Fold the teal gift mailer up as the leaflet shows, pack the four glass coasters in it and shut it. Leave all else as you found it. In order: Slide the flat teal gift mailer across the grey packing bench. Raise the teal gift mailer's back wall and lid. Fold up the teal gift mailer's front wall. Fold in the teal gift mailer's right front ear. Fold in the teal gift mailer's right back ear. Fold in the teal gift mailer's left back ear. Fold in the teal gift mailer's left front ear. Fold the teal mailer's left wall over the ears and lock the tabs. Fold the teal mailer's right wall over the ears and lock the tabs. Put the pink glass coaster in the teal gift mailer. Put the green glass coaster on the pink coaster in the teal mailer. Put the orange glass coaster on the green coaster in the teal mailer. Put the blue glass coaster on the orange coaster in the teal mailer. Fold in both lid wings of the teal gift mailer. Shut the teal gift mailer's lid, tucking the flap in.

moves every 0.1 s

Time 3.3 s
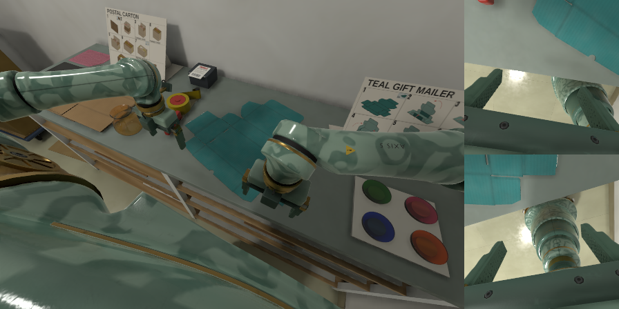C555 R521607286500600500587500452110e591544269 L447610341500600501588500453110e384548306 E528555

hold
L508494501500508500500
L520486503500520500500
L529482504500528500500
L531483505500531500500
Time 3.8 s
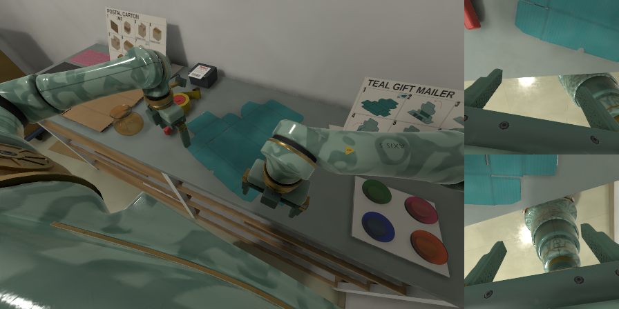C555 R521607287500600500587500452110e591544269 L455604342500600500570500429110e389554310 E528555

R500499499 L531485505500531500500
L530488505500531500500
L531490504500531500500
L531492504500530500500
L531494505500530500500
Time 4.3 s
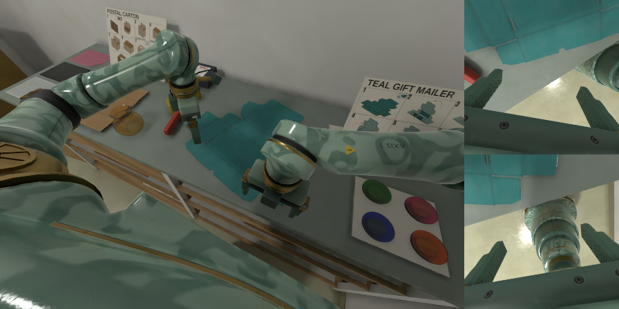C555 R521607286500600500587500452110e591544269 L471599344500600500521500402110e404563320 E528555

L530497505500531500500
L530500504500530500500
L531502504501530500500
L531504504501530500500e528505510
L530507504500531500500e527505508
